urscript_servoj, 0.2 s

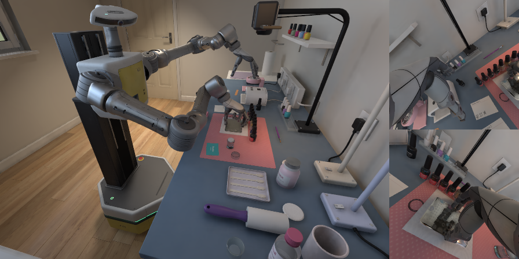R joints 69 23 -67 107 35 -97 88, 637 58 19, 2 0 -100, 100 -1 2, 69, tips 11 6 134, 26 90 135, 7 93 135, -11 47 60. L joints 81 73 -59 119 71 -81 65, 654 261 219, 0 0 -100, -100 0 0, 104, tips 9 10 133, 25 -112 135, 7 -113 135, -11 -113 131. Torso joints 517. Camera 616 -774 486, -20 82 -53, 97 23 -1
servoj([1.2019, 0.4099, -1.1749, 1.8606, 0.6056, -1.6990, 1.5400]) # right
rq_move(85) # right
set_thumb([0.011, 0.006, 0.134]) # right
set_index([0.026, 0.090, 0.135]) # right
set_middle([0.007, 0.093, 0.135]) # right
set_ring([-0.011, 0.047, 0.060]) # right
servoj([1.4073, 1.2822, -1.0325, 2.0755, 1.2414, -1.4149, 1.1371]) # left
rq_move(0) # left
set_thumb([0.009, 0.010, 0.133]) # left
set_index([0.025, -0.112, 0.135]) # left
set_middle([0.007, -0.113, 0.135]) # left
set_ring([-0.011, -0.113, 0.131]) # left
set_torso([0.517])

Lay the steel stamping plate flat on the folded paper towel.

servoj([1.2021, 0.4095, -1.1749, 1.8595, 0.6057, -1.6984, 1.5396]) # right
rq_move(121) # right
set_thumb([0.011, 0.016, 0.134]) # right
set_index([0.025, 0.091, 0.135]) # right
set_middle([0.007, 0.092, 0.135]) # right
set_ring([-0.010, 0.044, 0.066]) # right
